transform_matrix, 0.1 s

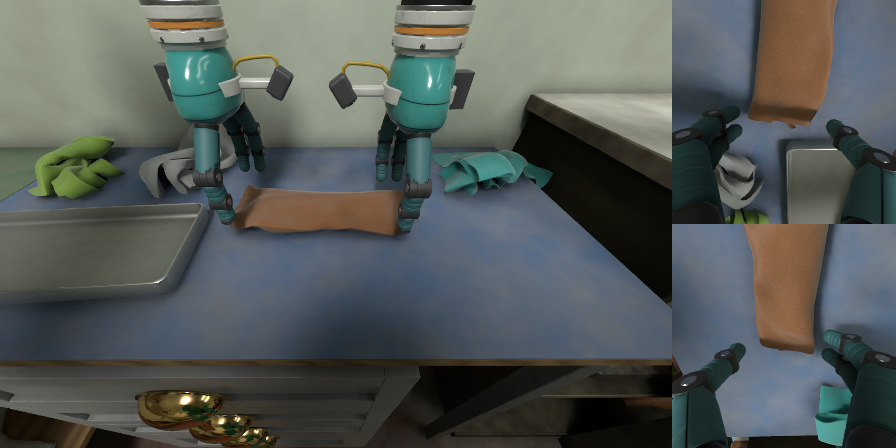R 441 -78 871, 0 0 -100, 100 1 0, 86, tips 0 -52 146, 12 51 147, -12 51 147. L 458 126 874, 1 0 -100, -100 0 -1, 95, tips 0 57 145, 12 -56 147, -12 -56 147. Base. Head 0 43. Camera 191 0 1048, 73 0 -68, 0 -100 0
right matrix: -0.009 1.000 -0.003 0.441 1.000 0.009 -0.003 -0.078 -0.003 -0.003 -1.000 0.871; gripper: 0.086; thumb: 0.000 -0.052 0.146; index: 0.012 0.051 0.147; middle: -0.012 0.051 0.147
left matrix: -0.005 -1.000 0.011 0.458 -1.000 0.005 0.003 0.126 -0.003 -0.011 -1.000 0.874; gripper: 0.095; thumb: 0.000 0.057 0.145; index: 0.012 -0.056 0.147; middle: -0.012 -0.056 0.147
base: 0.000 0.000 0.000
head: -0.001 0.749

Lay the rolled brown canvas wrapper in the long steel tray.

right matrix: -0.009 1.000 -0.002 0.442 1.000 0.009 -0.003 -0.078 -0.003 -0.002 -1.000 0.860; gripper: 0.087; thumb: 0.000 -0.053 0.146; index: 0.012 0.052 0.146
left matrix: -0.005 -1.000 0.011 0.460 -1.000 0.005 0.003 0.125 -0.003 -0.011 -1.000 0.863; gripper: 0.096; index: 0.012 -0.056 0.146; middle: -0.012 -0.056 0.146
